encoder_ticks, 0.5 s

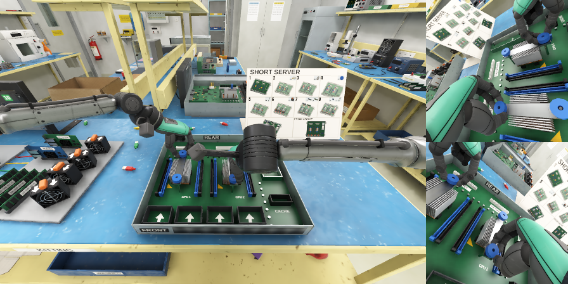R joints 99 42 -93 128 51 -87 90, 452 -63 79, 1 -1 -100, 100 -5 1, 8, tips 6 36 122, 23 62 124, 6 55 123, -10 43 56, -22 42 51. L joints 109 48 -105 95 109 -45 -21, 556 104 80, 1 -1 -100, -48 87 -2, 15, tips 18 -31 124, 24 -64 125, 4 -59 124, -10 -43 56, -22 -42 51. Torso joints 220. Base. Camera 158 -1 433, 79 0 -61, 0 -100 0
3179,2528,990,3501,2631,1054,3069,8,6,36,122,23,62,124,6,55,123,-10,43,56,-22,42,51,3283,2594,855,3131,3283,1531,1807,15,18,-31,124,24,-64,125,4,-59,124,-10,-43,56,-22,-42,51,220,0,0,2048

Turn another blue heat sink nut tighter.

3178,2459,992,3467,2645,954,3205,0,23,68,106,21,44,117,5,43,116,-10,43,56,-21,41,51,3247,2571,896,3063,3391,1456,1587,0,18,-67,108,21,-40,116,5,-41,116,-10,-43,56,-21,-42,51,221,0,0,2047
